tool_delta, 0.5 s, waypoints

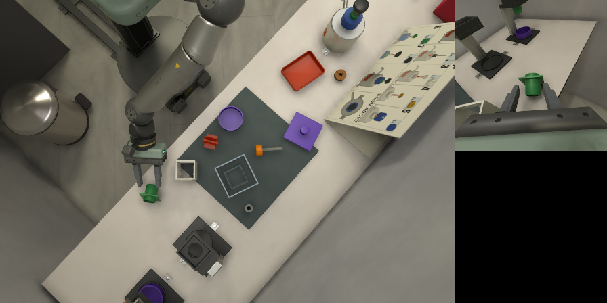R -237 1018 26, 0 55 -84, -99 12 7, 46. Camera 1072, -1 99 11, 100 1 0

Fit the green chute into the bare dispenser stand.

R531521505528439502500
